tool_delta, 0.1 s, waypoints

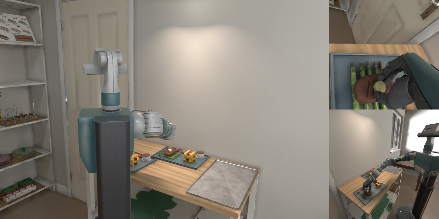R -309 634 1543, -2 100 -1, -25 0 97, 18, tips 15 27 125, 23 60 126, 6 60 125, -10 41 60, -21 40 55. Base. Camera 691, 1 22 98, 100 -3 0

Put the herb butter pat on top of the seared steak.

R500500500500500500485t500504499i500498499m500499500r500500500l501500500 B500500500
